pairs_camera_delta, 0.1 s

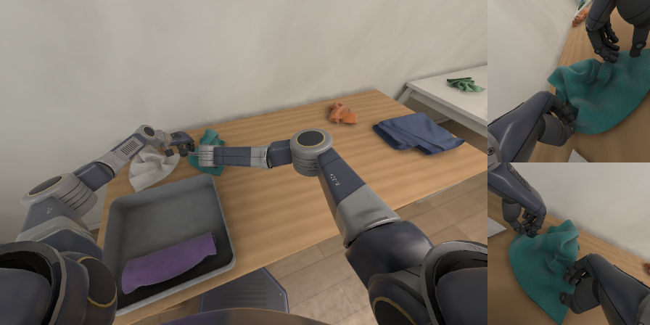R -125 1 755, -5 57 82, 10 -82 57, 20, tips 15 29 124, 21 64 125, 4 64 125, -13 65 122, -27 66 109. L -278 -62 823, 2 48 88, -71 63 -32, 0, tips 16 -42 122, 21 -57 125, 4 -57 124, -13 -52 121, -27 -55 109. Base. Head 0 52. Camera 1426, 0 -62 -79

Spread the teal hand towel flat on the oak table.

R: position x=+0 y=+3 z=-1 rotation rx=-0.1 ry=+0.3 rz=+0.3 grip=+7 thumb thumb_x=+0 thumb_y=-5 thumb_z=+0 index index_x=+0 index_y=+5 index_z=+0 middle middle_x=+0 middle_y=+4 middle_z=+0 ring ring_x=+0 ring_y=+4 ring_z=+0 little little_x=+0 little_y=+6 little_z=+0 | L: position x=+0 y=+1 z=+1 rotation rx=+0.0 ry=+0.0 rz=+0.0 thumb thumb_x=+1 thumb_y=-9 thumb_z=-3 index index_x=+0 index_y=+9 index_z=-3 middle middle_x=+0 middle_y=+2 middle_z=-1 ring ring_x=+0 ring_y=+0 ring_z=+0 little little_x=+0 little_y=+0 little_z=+0 | base forward=+0 left=+0 turn_left=+0.0 | head pan=+0.1 tilt=+0.0
